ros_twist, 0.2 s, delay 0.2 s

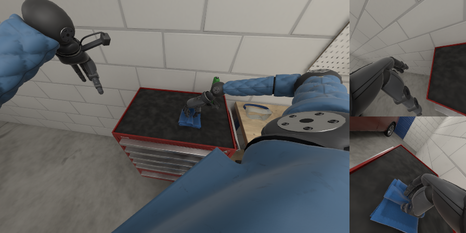R 416 -411 43, 2 2 -100, 75 66 3, 21, tips 17 28 123, 25 66 124, 6 65 124, -14 64 121. L 576 -39 318, 0 0 -100, -100 0 0, 96, tips 17 13 122, 29 -106 123, 6 -107 125, -18 -107 121. Camera 88 -49 558, 54 -40 -74, -59 -81 0

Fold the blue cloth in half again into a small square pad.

right_twist: {linear: {x: -0.017, y: -0.003, z: 0.076}, angular: {x: -0.38, y: 0.43, z: 0.00}}
right_gripper: {position: 0.035}
right_thumb: {thumb_x: 0.000, thumb_y: 0.002, thumb_z: 0.000}
right_index: {index_x: 0.000, index_y: 0.002, index_z: 0.001}
right_middle: {middle_x: 0.000, middle_y: 0.000, middle_z: 0.001}
right_ring: {ring_x: 0.004, ring_y: -0.003, ring_z: 0.001}
left_twist: {linear: {x: 0.000, y: 0.000, z: 0.000}, angular: {x: 0.00, y: 0.00, z: 0.00}}
left_gripper: {position: 0.096}
left_thumb: {thumb_x: 0.000, thumb_y: 0.000, thumb_z: 0.000}
left_index: {index_x: 0.000, index_y: 0.000, index_z: 0.000}
left_middle: {middle_x: 0.000, middle_y: 0.000, middle_z: 0.000}
left_ring: {ring_x: 0.000, ring_y: 0.000, ring_z: 0.000}
